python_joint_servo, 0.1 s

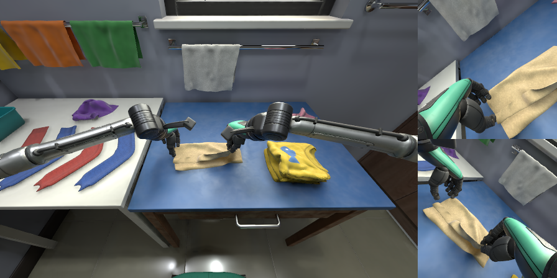R joints 91 52 -88 119 51 -59 58, 521 -79 833, 1 8 -100, 94 33 3, 0, tips 15 39 125, 22 49 125, 5 48 126, -13 47 122, -27 49 109. L joints 79 49 -77 112 45 -73 67, 544 124 802, -7 -6 -100, -100 -1 7, 34, tips 14 -22 124, 21 -71 126, 4 -71 126, -13 -72 122, -28 -73 110. Torso joints 175. Base. Head 0 33. Camera 181 0 1220, 70 0 -71, 0 -100 0
right.servo_j([1.583, 0.906, -1.542, 2.069, 0.883, -1.035, 1.010])
right.gripper.move(0.000)
right.move_thumb(0.015, 0.039, 0.125)
right.move_index(0.022, 0.049, 0.125)
right.move_middle(0.005, 0.048, 0.126)
right.move_ring(-0.013, 0.047, 0.122)
right.move_little(-0.027, 0.049, 0.109)
left.servo_j([1.373, 0.856, -1.347, 1.955, 0.789, -1.277, 1.166])
left.gripper.move(0.034)
left.move_thumb(0.014, -0.022, 0.124)
left.move_index(0.021, -0.071, 0.126)
left.move_middle(0.004, -0.071, 0.126)
left.move_ring(-0.013, -0.072, 0.122)
left.move_little(-0.028, -0.073, 0.110)
torso.move(0.175)
base.move(0.000, 0.000, 0.000)
head.move(-0.001, 0.577)

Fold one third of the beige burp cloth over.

right.servo_j([1.606, 0.912, -1.518, 1.999, 0.988, -0.997, 0.896])
right.move_thumb(0.021, 0.078, 0.103)
right.move_index(0.018, 0.027, 0.115)
right.move_middle(0.005, 0.036, 0.119)
right.move_little(-0.028, 0.049, 0.109)
left.servo_j([1.380, 0.857, -1.336, 1.938, 0.827, -1.276, 1.143])
left.gripper.move(0.033)
left.move_index(0.022, -0.071, 0.125)
left.move_middle(0.004, -0.070, 0.126)
left.move_ring(-0.013, -0.071, 0.122)
left.move_little(-0.028, -0.074, 0.110)
